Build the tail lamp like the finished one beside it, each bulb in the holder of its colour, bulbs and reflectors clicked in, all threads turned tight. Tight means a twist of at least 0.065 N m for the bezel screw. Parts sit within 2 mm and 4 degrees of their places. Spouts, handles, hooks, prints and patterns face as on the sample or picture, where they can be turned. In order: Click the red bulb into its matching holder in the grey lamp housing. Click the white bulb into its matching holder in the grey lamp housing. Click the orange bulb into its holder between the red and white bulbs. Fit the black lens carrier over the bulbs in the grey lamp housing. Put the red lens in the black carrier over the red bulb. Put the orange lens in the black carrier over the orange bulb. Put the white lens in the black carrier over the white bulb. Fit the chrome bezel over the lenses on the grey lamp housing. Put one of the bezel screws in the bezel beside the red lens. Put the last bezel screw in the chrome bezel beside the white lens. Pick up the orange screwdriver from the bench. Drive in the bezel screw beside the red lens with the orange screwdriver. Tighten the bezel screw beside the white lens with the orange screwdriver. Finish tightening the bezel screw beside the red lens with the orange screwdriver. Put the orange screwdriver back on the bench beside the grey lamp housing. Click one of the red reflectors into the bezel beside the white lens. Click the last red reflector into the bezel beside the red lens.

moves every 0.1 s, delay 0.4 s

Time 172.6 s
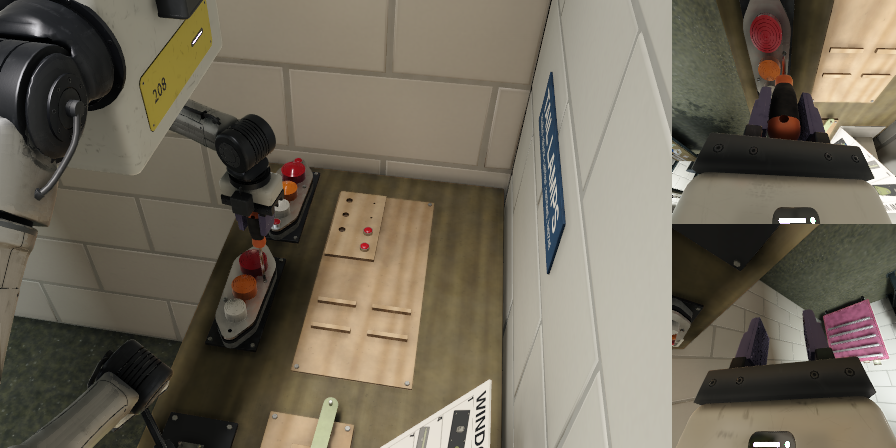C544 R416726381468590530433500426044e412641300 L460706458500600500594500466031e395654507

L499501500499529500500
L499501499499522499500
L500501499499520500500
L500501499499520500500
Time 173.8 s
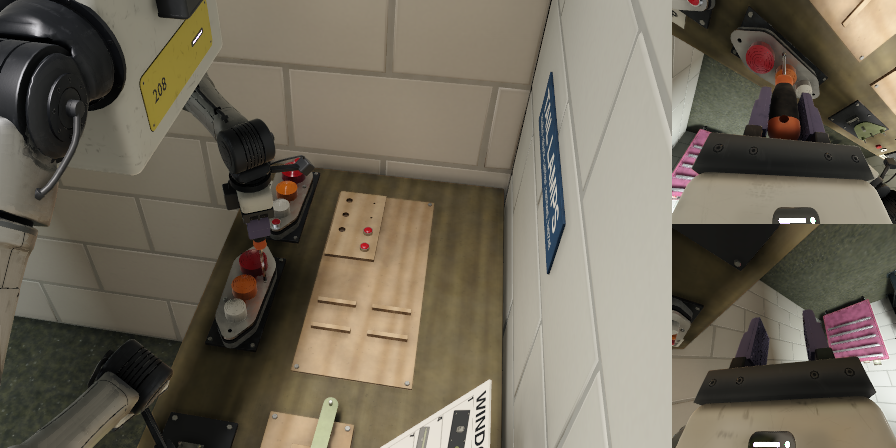C544 R416726381468590530433500426044e412641300 L460707459500600500526500403031e417658528

L500501499499546500500
L500501500499541500500
L500501500499529499500
L499501499499522499500
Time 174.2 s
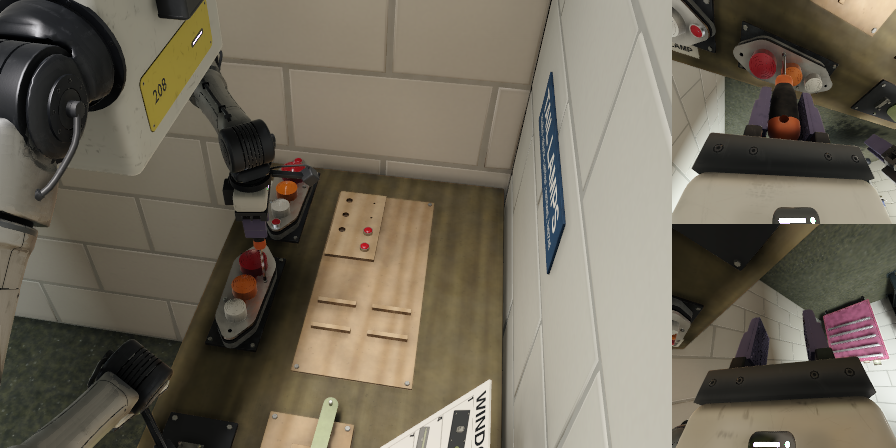C544 R416726381468590530433500426044e412641300 L460707459500600501487501401031e428659533

L500501499499520500500e519498505
L500501499499520500500
L500501499499520500500
L500501499499520500500
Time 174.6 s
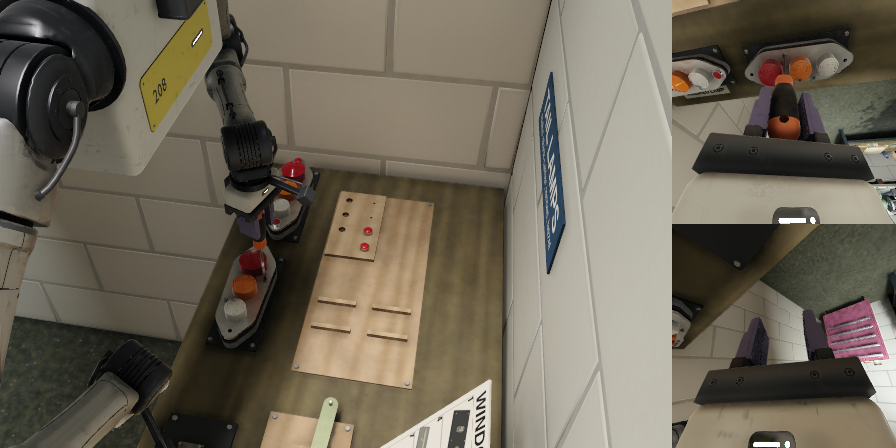C544 R416726381468590530433500426044e412641300 L460707459500600500447500415031e437659537

L500501499499520500500
L500501499499519500500
L500501499499519500500
L500501499499519500500
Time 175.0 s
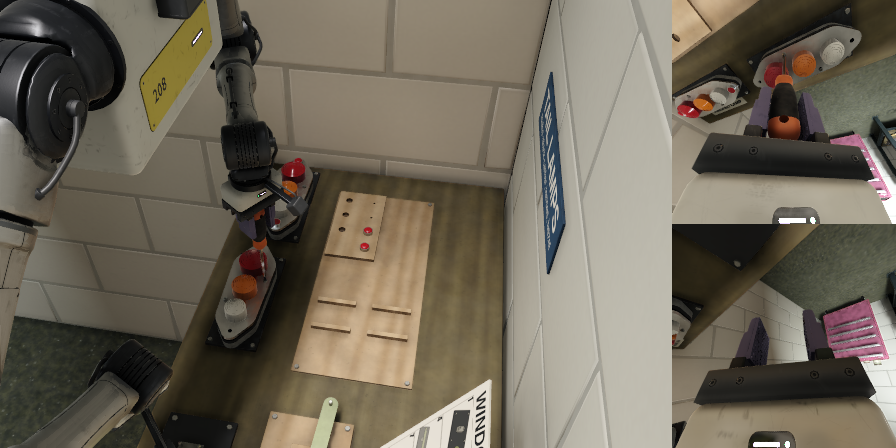C544 R416726381468590530433500426044e412641300 L460707459500600501425500434031e444658539

L500501499499520500500
L500501499499520500500
L500501498499520500500
L500500500500500500500
